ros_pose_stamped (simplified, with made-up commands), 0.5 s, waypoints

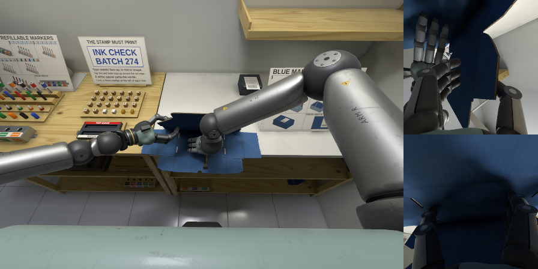R 510 -10 23, 48 7 -88, -2 100 6, 126, tips 0 -76 145, 23 75 146, 0 74 147, -23 74 147. L 528 131 151, 56 -77 -30, 82 47 34, 37, tips 0 27 145, 23 -28 147, 0 -27 147, -23 -28 147. Base. Head 1 55. Camera 122 3 670, 57 1 -82, 1 -100 0
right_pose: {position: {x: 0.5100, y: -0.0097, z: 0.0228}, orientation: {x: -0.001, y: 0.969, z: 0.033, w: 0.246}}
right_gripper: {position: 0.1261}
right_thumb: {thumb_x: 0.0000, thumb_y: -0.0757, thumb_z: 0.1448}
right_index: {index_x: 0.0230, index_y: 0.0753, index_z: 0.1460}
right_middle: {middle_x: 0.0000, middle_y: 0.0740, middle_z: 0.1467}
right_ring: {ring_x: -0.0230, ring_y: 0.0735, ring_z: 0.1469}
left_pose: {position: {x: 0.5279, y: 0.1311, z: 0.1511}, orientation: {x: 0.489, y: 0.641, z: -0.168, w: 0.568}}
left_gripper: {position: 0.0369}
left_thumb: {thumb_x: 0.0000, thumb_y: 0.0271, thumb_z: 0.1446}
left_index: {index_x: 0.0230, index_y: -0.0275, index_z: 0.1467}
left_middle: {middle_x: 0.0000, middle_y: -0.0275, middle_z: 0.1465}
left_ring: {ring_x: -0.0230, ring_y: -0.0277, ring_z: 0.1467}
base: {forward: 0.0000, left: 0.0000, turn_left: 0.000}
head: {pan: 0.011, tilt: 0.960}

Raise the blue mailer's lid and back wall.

right_pose: {position: {x: 0.5154, y: -0.0105, z: 0.0107}, orientation: {x: -0.001, y: 0.996, z: 0.012, w: 0.083}}
right_gripper: {position: 0.1173}
right_thumb: {thumb_x: 0.0000, thumb_y: -0.0679, thumb_z: 0.1488}
right_index: {index_x: 0.0230, index_y: 0.0632, index_z: 0.1500}
right_middle: {middle_x: 0.0000, middle_y: 0.0743, middle_z: 0.1466}
right_ring: {ring_x: -0.0230, ring_y: 0.0734, ring_z: 0.1474}
left_pose: {position: {x: 0.6408, y: 0.1234, z: 0.1754}, orientation: {x: 0.351, y: 0.770, z: -0.314, w: 0.430}}
left_gripper: {position: 0.0458}
left_thumb: {thumb_x: 0.0000, thumb_y: 0.0334, thumb_z: 0.1446}
left_index: {index_x: 0.0230, index_y: -0.0304, index_z: 0.1463}
left_middle: {middle_x: 0.0000, middle_y: -0.0303, middle_z: 0.1466}
left_ring: {ring_x: -0.0230, ring_y: -0.0306, ring_z: 0.1462}
base: {forward: 0.0000, left: 0.0001, turn_left: 0.001}
